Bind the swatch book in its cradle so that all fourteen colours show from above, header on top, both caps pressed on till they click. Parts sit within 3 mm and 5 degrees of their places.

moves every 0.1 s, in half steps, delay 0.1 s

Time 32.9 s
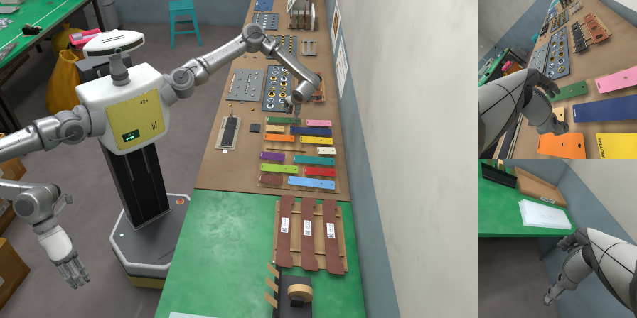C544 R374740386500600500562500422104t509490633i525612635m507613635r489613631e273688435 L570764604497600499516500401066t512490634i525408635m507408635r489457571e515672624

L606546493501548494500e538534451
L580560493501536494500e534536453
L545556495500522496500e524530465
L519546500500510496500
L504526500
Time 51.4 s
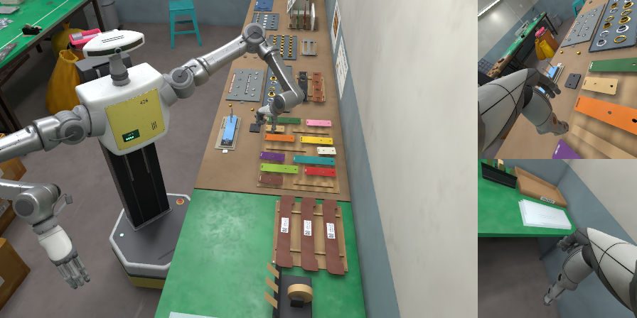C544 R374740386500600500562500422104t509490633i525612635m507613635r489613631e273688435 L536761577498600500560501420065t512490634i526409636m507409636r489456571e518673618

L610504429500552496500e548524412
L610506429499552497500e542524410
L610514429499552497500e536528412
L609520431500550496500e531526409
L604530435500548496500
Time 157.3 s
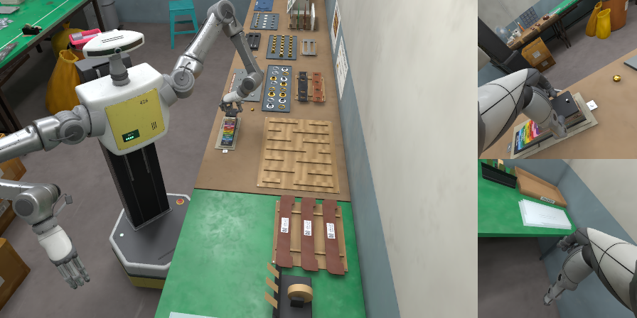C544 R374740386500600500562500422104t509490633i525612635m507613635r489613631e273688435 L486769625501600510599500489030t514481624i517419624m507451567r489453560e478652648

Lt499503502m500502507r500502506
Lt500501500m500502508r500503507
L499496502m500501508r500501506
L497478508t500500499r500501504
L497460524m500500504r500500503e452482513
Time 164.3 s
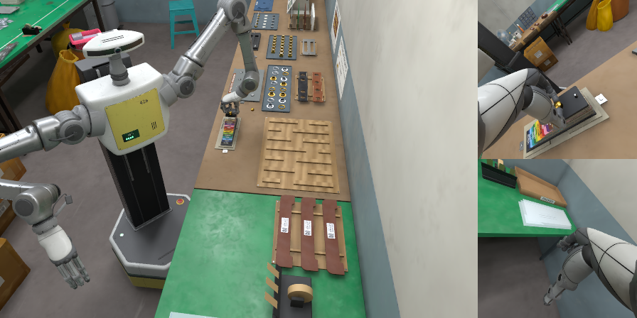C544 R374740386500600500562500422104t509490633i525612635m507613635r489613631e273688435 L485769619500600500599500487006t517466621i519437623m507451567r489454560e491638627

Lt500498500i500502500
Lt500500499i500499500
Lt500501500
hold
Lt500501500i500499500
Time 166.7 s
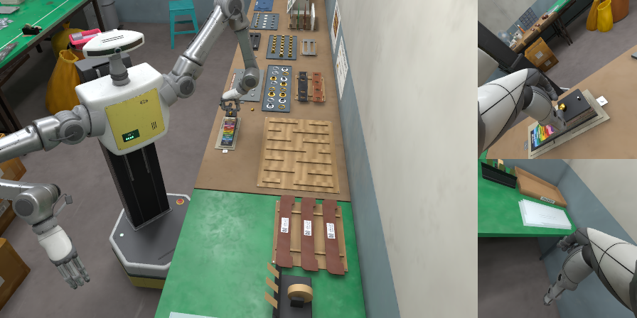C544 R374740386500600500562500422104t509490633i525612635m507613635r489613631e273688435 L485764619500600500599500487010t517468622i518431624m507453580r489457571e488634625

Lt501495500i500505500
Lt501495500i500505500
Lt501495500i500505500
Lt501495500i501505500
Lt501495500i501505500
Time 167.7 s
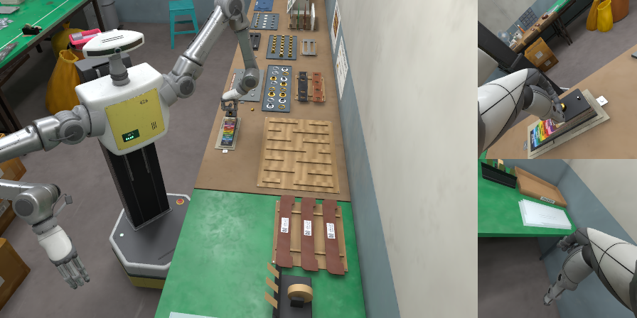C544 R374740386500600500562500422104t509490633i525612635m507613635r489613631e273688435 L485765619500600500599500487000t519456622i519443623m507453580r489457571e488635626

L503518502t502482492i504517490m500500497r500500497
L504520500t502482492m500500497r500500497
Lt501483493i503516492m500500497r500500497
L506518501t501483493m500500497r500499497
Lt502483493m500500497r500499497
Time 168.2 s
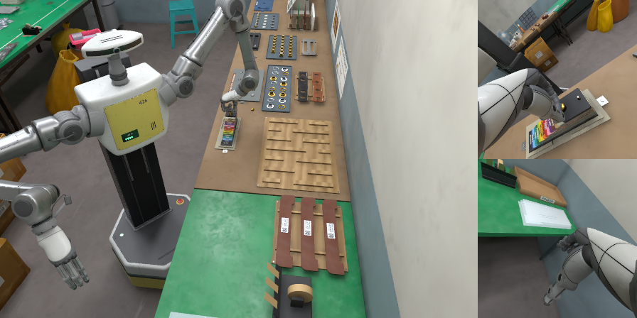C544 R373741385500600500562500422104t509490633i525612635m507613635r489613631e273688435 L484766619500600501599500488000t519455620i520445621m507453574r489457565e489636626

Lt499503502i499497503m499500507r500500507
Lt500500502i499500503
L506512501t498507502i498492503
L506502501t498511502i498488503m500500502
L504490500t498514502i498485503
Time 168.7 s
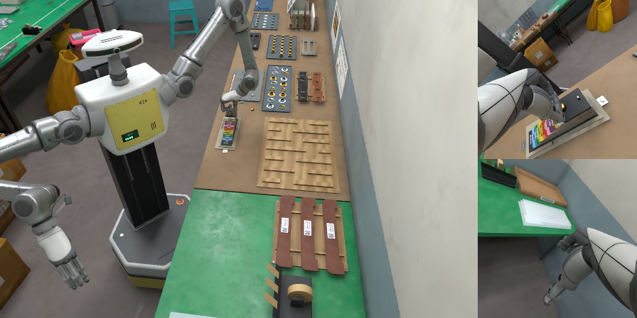C544 R374741386500600500562500422104t509490633i525612635m507613635r489613631e273688435 L484766619500600501599500488000t519456620i520444621m506453580r489456571e489636626

L500478500t497516502i497483502
L507474511t499509500i499492500
L519480531t499504500
L540490553i500501500
L563498577t500499500
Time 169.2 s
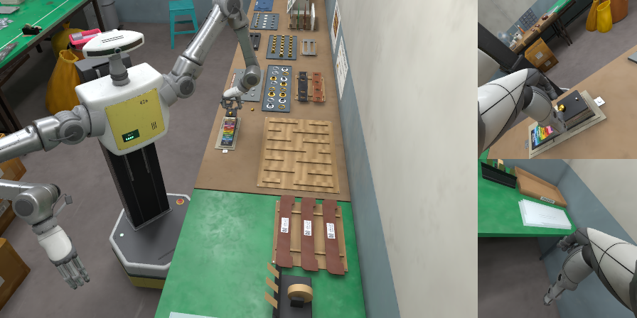C544 R374740386500600500562500422104t509490633i525612635m507613635r489613631e273688435 L488762623500600500599500488018t516473622i517425623m507453580r489456572e486633625

L572506592
L575512596
L572526592
L568546587
L553564571
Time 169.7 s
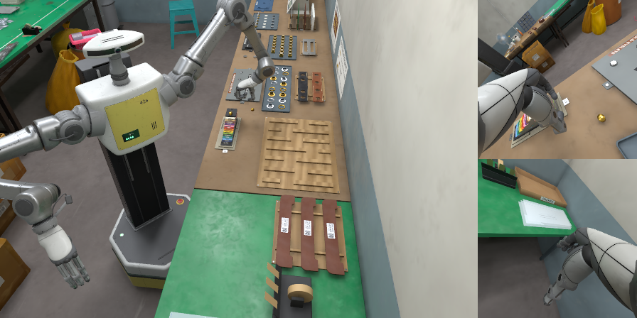C544 R374740386500600500562500422104t509490633i525612635m507613635r489613631e273688435 L508766647499600499599501488017t516472622i517426624m507453580r489456572e494645631

L534580544
L517576522
L504558509
L498536503
L497516501
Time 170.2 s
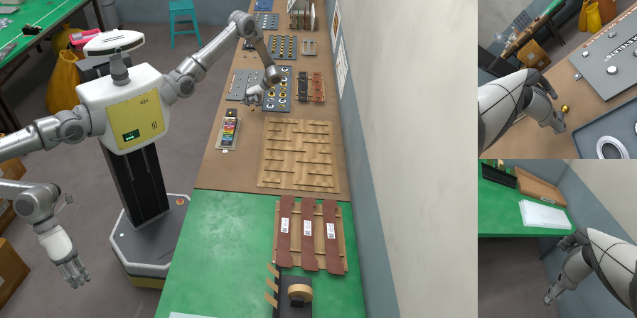C544 R374740386500600500562500422104t509490633i525612635m507613635r489613631e273688435 L514783655499600499599501488017t516472622i517426624m507453580r489456572e502660634

hold
hold
L499510502t500499500i500502500
L499520502t501495500i501505500
L501520503i501505500
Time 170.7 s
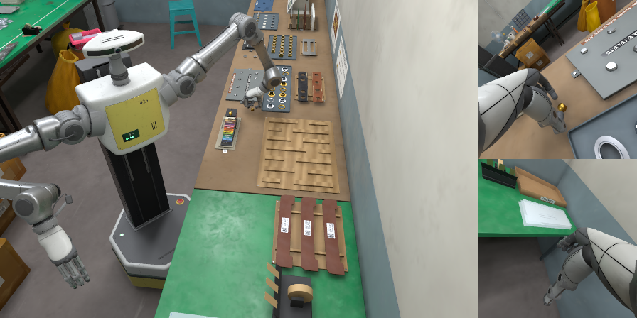C544 R374740386500600500562500422104t509490633i525612635m507613635r489613631e273688435 L514786655500600500599500487016t516472622i517427624m507453580r489456572e503662634

L501514503t501495500i501505500
L499506502t501495500i501505500
Lt501495500i500505500
Lt501495500i500505500
Lt500498499i500502499
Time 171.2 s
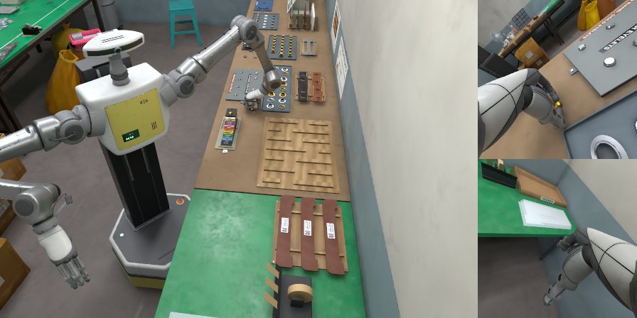C544 R374740386500600500562500422104t509490633i525612635m507613635r489613631e273688435 L515788656500600500599500487005t517465622i519434624m507453580r489456572e504664634

L499498502t500495498i501505497m500500498r500500498
L499490502t500492497i501508496m500500496r500500497
L497456501t500492497r500500497
L493418496t500492498i501508497m500500497r500500497
L478390482t500492498m500500497r500500497
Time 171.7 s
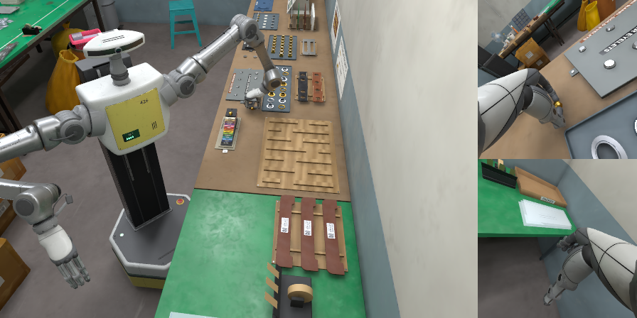C544 R374740386500600500562500422104t509490633i525612635m507613635r489613631e273688435 L515782656500600500599500487004t517464622i519435623m507453576r489456568e500656633

L458382465t500492498m500500497r500500497e437398480
L429406439t500492497m500500497r500499497e434406478
L408442421t500492497m500500497r500499497e442424476
L402478415t500492498m500500497r500499497
L410502421t500492498m500500497r500499497
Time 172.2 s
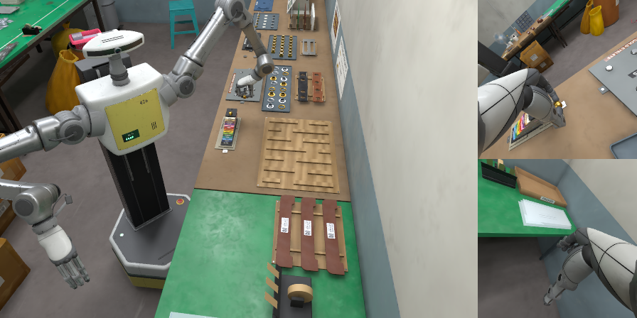C544 R374740386500600500562500422104t509490633i525612635m507613635r489613631e273688435 L499760641501600501599499487004t517464622i518435623m507453571r489455563e485633627

L434520443t500492498m500499497
L461530468t500492497r500499498
L482524487t500492497m500499499
L495512497t500492498
L497502501t500492498
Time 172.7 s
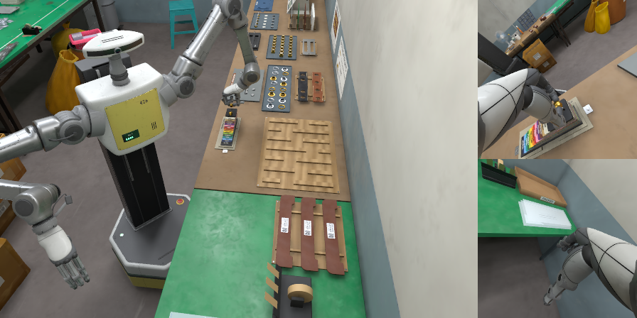C544 R374740386500600500562500422104t509490633i525612635m507613635r489613631e273688435 L486765630500600500599500487004t517463622i518435623m507452568r489454560e487634626

Lt500492498
Lt500492497
Lt500492497
L499502502t500492497
L501508503t500492498
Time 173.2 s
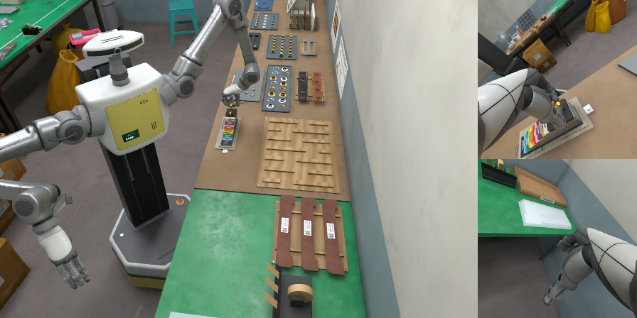C544 R374740386500600500562500422104t509490633i525612635m507613635r489613631e273688435 L486765630500600500599500487004t517463622i518435623m507452568r489454560e487634626

L501512503t500492498
L501514503t500492498
L501512503t500492497
L499510502t500492497
L498508499t499492497
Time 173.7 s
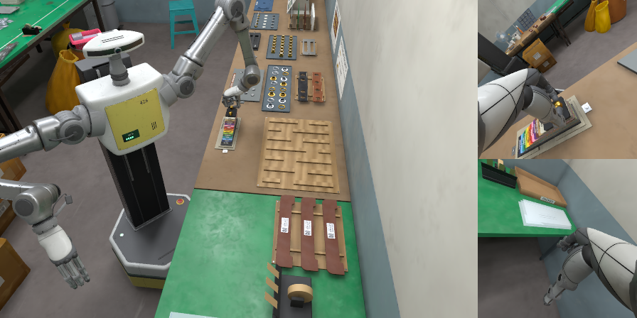C544 R374740386500600500562500422104t509490633i525612635m507613635r489613631e273688435 L487768631500600500599500487004t517463622i518435623m507452568r489454560e489637627

Lt499492498
L499500502t499492498
Lt499492498
Lt499492497
Lt499492497
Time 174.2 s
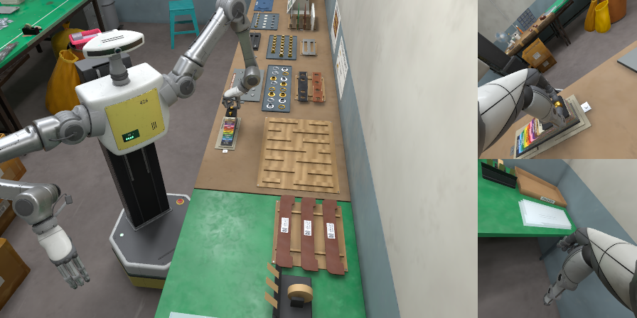C544 R374740386500600500562500422104t509490633i525612635m507613635r489613631e273688435 L487769630500600500599500487004t517464622i518435623m507452568r489454560e489638627

Lt499492497
Lt499494498i501506498
Lt500498499i501502499
Lt500501500i500499500
hold
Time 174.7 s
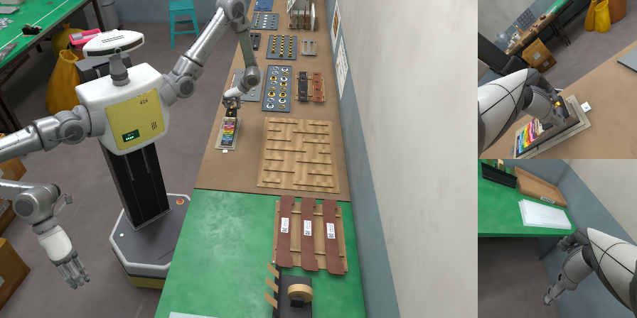C544 R374740386500600500562500422104t509490633i525612635m507613635r489613631e273688435 L487769630500600500599500487006t517465622i519434623m507452568r489454560e489638627

Lt500501500
Li500499500
Lt499503500i499497500
Lt499506500i499494500m500501504r500501503
Lt499505500i499496500m500501507r500501506
Lm500501508r500501507
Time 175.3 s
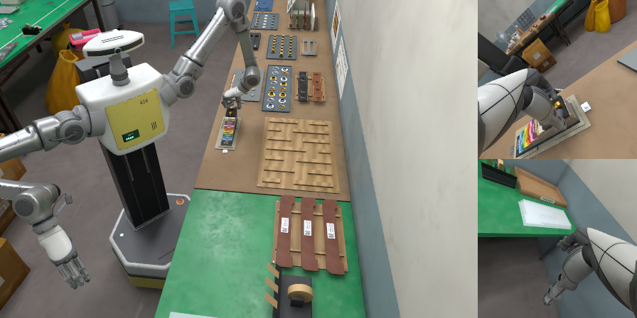C544 R374740386500600500562500422104t509490633i525612635m507613635r489613631e273688435 L487769630500600500599500487014t516470622i518428623m507453572r489455563e489638627

L497498501m500500507r500501506
L497488501r500501505
L497478501m500500503r500501503
L498478499r500501502
L498484496
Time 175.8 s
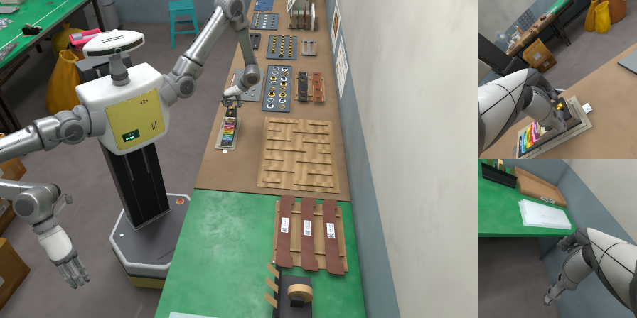C544 R374740386500600500562500422104t509490633i525612635m507613635r489613631e273688435 L486766630500600500599500487015t516471622i518428624m507453579r489456570e488636627

L497492498
hold
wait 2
Lt500497500i500503500
Lt501496500i501505500
Lt501496500
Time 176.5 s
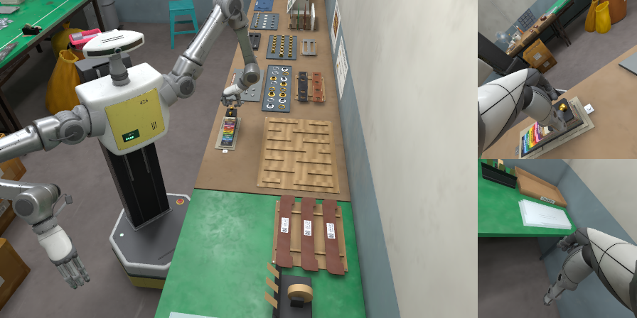C544 R374740386500600500562500422104t509490633i525612635m507613635r489613631e273688435 L486765630500600500599500487013t516470622i518429624m507453580r489457571e487634626

Lt501496500i501505500
Lt500496500i500505500
Lt500496500i500505500
Lt500496500i500505500
Lt501496500i501505500
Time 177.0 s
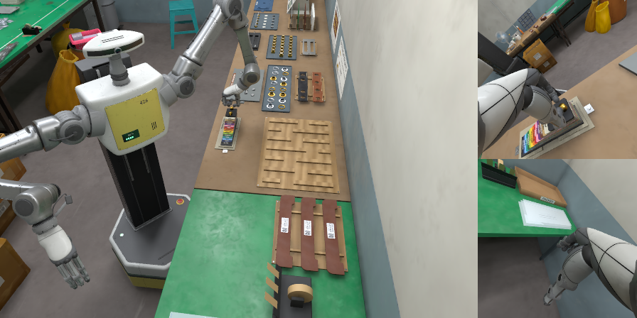C544 R374740386500600500562500422104t509490633i525612635m507613635r489613631e273688435 L486765630500600500599500487003t517464622i519437624m507453580r489457571e487634626

Lt501496501i501505500
Lt501496501i501505500
Lt501496500i500504499
Lt501495500i500503500
L499502502t501495498i501505498
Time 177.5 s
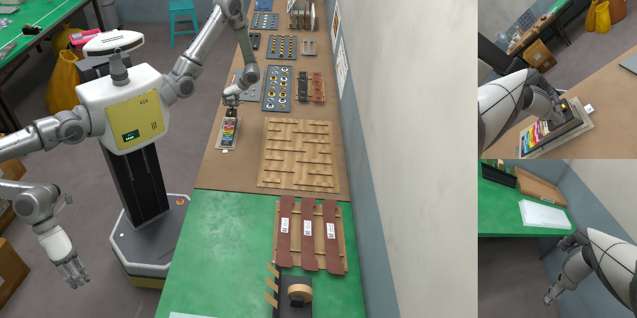C544 R374740386500600500562500422104t509490633i525612635m507613635r489613631e273688435 L486765630500600500599500487000t518458623i520443624m507453580r489457571e487634626

L499508502t501488495i502512494m500500497r500500497
L499514502t501493497i501508496
L502518501t500497499i500503499m500500496r500500497
L504520500t501494498i501505498m500500497r500500497
L504522500t501487495i502512494m500500497r500500497
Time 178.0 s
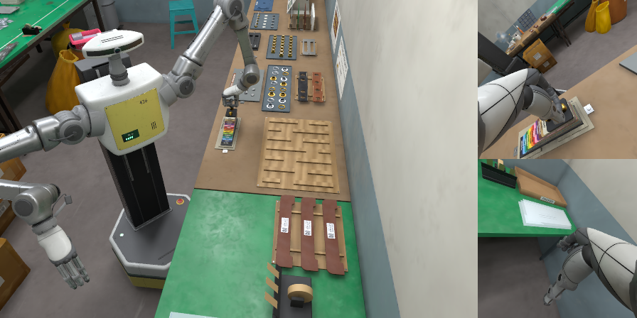C544 R374741386500600500562500422104t509490633i525612635m507613635r489613631e273688435 L486766630500600500599500488000t519456621i520445622m507453576r489457568e488636626

L504522500t502480492i504517490m500500497r500500497
Lt502481493m500500497r500499497
Lt502481493m500500497r500499497
Lt502481494i503516492m500500497
Lt502481493m500499497r500499498
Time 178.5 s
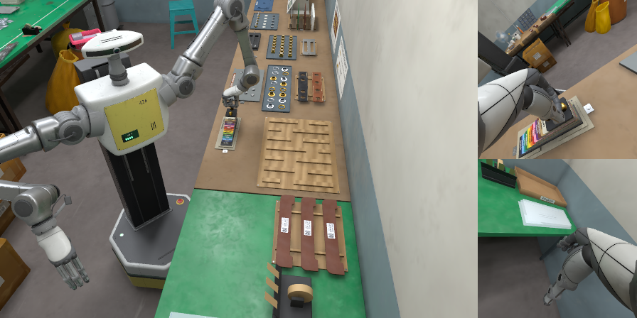C544 R373741385500600500562500422104t509490633i525612635m507613635r489613631e273688435 L486766630500600501599500488000t519455620i520446620m507453571r489456563e488636626

L503514502t498507502i498490503m500500510r500501509
L503502502t498510502i498487503
L503490502t497514502i497484503r500501506
L501480503t497516502i497484502r500500502
L499460502t498514501i499488501
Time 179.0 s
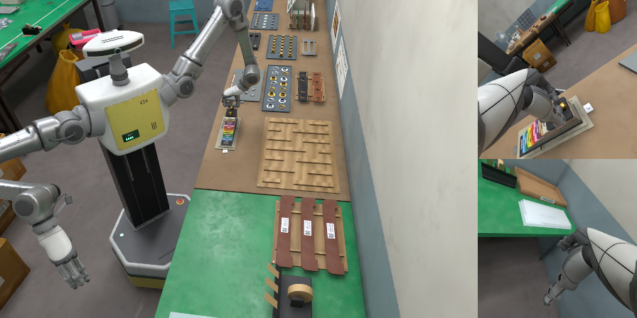C544 R374740386500600500562500422104t509490633i525612635m507613635r489613631e273688435 L486766630500600500599500487004t517464621i518434623m507453580r489457570e487635626

L498438499t498511500i499490500
L503434495t498509501i499491501
L507448488
L514462485
L518466483e477488502
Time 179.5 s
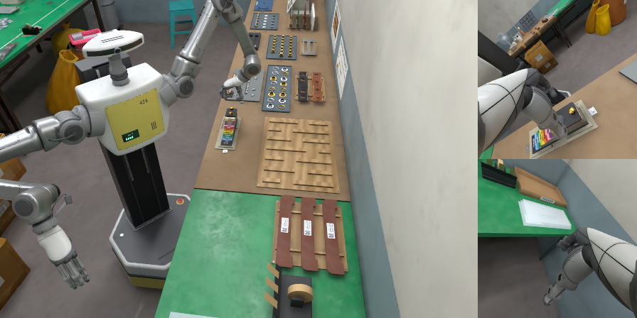C544 R374740386500600500562500422104t509490633i525612635m507613635r489613631e273688435 L488751628500600500599500487031t514482623i516416625m507453580r489457571e477624621

L516466482e458504540
L516466482e444528583
L536470461e475540570
L562474430e527538529
L573484413e559536504
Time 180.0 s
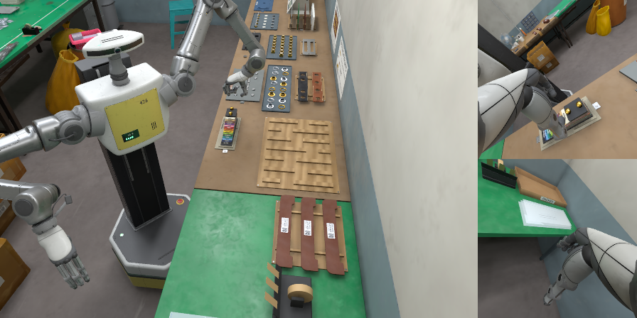C544 R373740386500600500562500422104t509490633i525612635m507613635r489613631e273688435 L495742620500600500599500487032t514482623i516416625m507453580r489457571e471630633

L571492417e565538498
L555498435
L536500457
L519500477
hold
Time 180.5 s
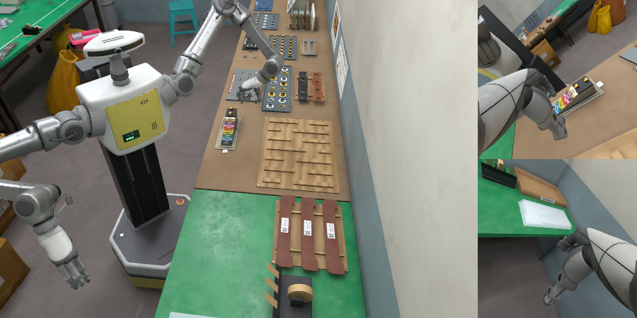C544 R374740386500600500562500422104t509490633i525612635m507613635r489613631e273687435 L510740602500600500599500487032t514482623i516416625m507453580r489457571e483637633

hold
hold
hold
hold
hold
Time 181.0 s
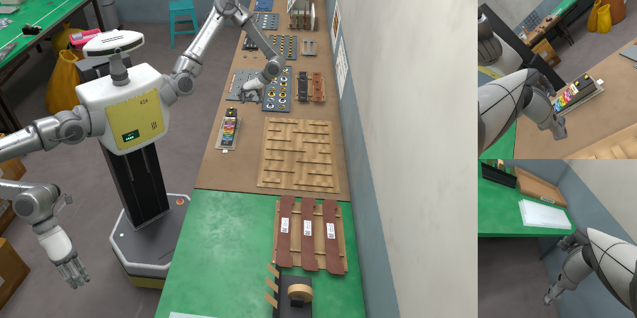C544 R374740386500600500562500422104t509490633i525612635m507613635r489613631e273688435 L510740601500600500599500487032t514482623i516416625m507453580r489457571e483637633

hold
hold
hold
hold
hold
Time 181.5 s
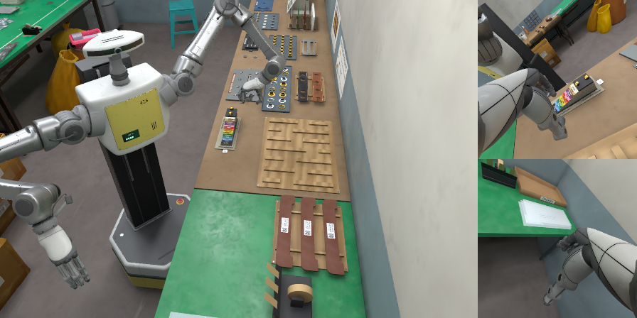C544 R374740386500600500562500422104t509490633i525612635m507613635r489613631e273688435 L510740601500600500599500487032t514482623i516416625m507453580r489457571e483637633

done
